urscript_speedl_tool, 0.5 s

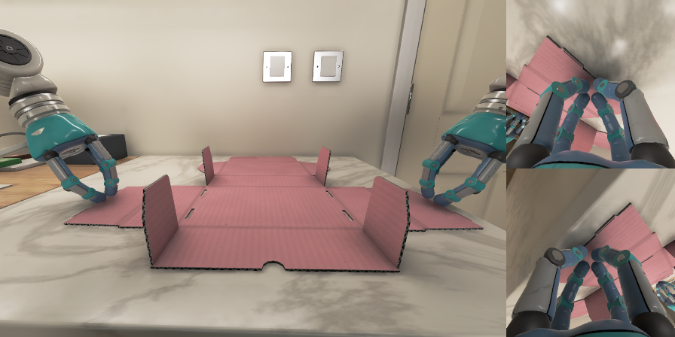R 284 124 311, -47 88 1, -88 -47 3, 12, tips 0 -15 125, 11 0 123, 0 10 123, -11 0 123. L -241 125 323, 47 88 0, -88 47 2, 10, tips 0 13 125, 11 0 123, 0 -11 123, -10 0 123. Base. Head 6 15. Camera 144, 0 26 97, 100 0 0

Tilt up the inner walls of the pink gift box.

speedl(in_tool([-0.002, 0.008, -0.023, -0.47, -0.01, 0.00]), a=5) # right
rq_move(255) # right
set_thumb([0.000, 0.008, -0.004]) # right
set_index([0.000, 0.000, 0.000]) # right
set_middle([0.000, 0.000, 0.000]) # right
set_ring([0.000, 0.000, 0.000]) # right
speedl(in_tool([-0.002, -0.008, -0.023, 0.47, 0.00, 0.01]), a=5) # left
rq_move(255) # left
set_thumb([0.000, -0.007, -0.003]) # left
set_index([0.000, 0.000, 0.000]) # left
set_middle([0.000, 0.000, 0.000]) # left
set_ring([0.000, 0.000, 0.000]) # left
set_base([0.000, 0.000, 0.000])
set_head([0.00, 0.00])
